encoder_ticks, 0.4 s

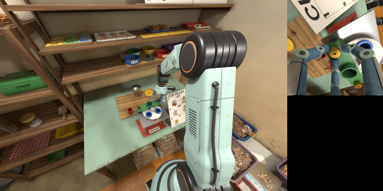R joints 18 23 104 2 49 -140, 460 -144 1034, 0 1 -100, -51 86 1, 33, tips 0 -24 147, 21 12 147, -21 12 147. Torso joints 320. Base. Head -24 44. Camera 43 176 1576, 65 -30 -70, -41 -91 0
2248,2312,3232,2070,2607,460,33,0,-24,147,21,12,147,-21,12,147,320,0,0,2048,1771,2549

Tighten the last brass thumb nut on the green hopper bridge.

2250,2312,3231,2076,2609,133,32,0,-24,147,21,12,147,-21,12,147,320,0,0,2048,1773,2550
